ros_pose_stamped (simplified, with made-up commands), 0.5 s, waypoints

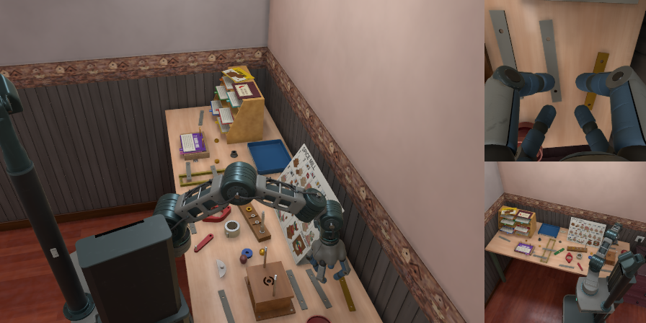R -260 -591 97, -6 -8 -99, -85 -52 10, 44, tips 0 -31 157, 31 0 157, 0 31 157, -31 0 157. Base. Camera -854 37 1184, 71 -36 -61, -45 -89 1
pose: {position: {x: -0.2603, y: -0.5910, z: 0.0974}, orientation: {x: 0.873, y: -0.485, z: -0.007, w: 0.052}}
gripper: {position: 0.0435}
thumb: {thumb_x: 0.0000, thumb_y: -0.0312, thumb_z: 0.1571}
index: {index_x: 0.0313, index_y: 0.0000, index_z: 0.1574}
middle: {middle_x: 0.0000, middle_y: 0.0313, middle_z: 0.1574}
ring: {ring_x: -0.0312, ring_y: 0.0000, ring_z: 0.1573}
base: {forward: 0.0000, left: 0.0000, turn_left: 0.000}

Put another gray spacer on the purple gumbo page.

pose: {position: {x: -0.2542, y: -0.5749, z: 0.0768}, orientation: {x: 0.893, y: -0.449, z: -0.002, w: 0.000}}
gripper: {position: 0.0431}
index: {index_x: 0.0312, index_y: 0.0000, index_z: 0.1573}
middle: {middle_x: 0.0000, middle_y: 0.0312, middle_z: 0.1573}
ring: {ring_x: -0.0311, ring_y: 0.0000, ring_z: 0.1572}
